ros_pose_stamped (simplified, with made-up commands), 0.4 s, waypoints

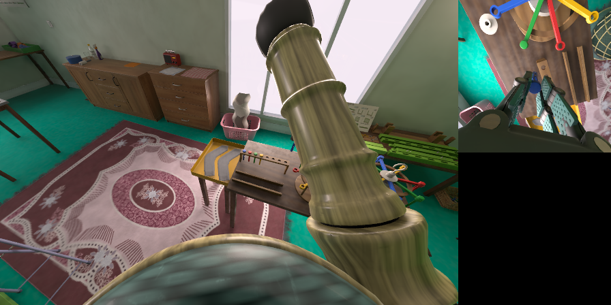R 748 -492 285, 1 0 -100, -43 90 0, 20. Base. Head -8 46. Camera 130 -12 871, 69 -10 -72, -14 -99 0
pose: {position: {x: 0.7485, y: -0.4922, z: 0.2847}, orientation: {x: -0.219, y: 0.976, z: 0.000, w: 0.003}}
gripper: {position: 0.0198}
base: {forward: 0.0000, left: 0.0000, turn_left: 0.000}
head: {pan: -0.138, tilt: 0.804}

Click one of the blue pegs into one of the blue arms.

pose: {position: {x: 0.7192, y: -0.6021, z: 0.2852}, orientation: {x: 0.042, y: 0.999, z: -0.002, w: 0.002}}
gripper: {position: 0.0000}
base: {forward: -0.0001, left: 0.0000, turn_left: 0.000}
head: {pan: -0.135, tilt: 0.805}
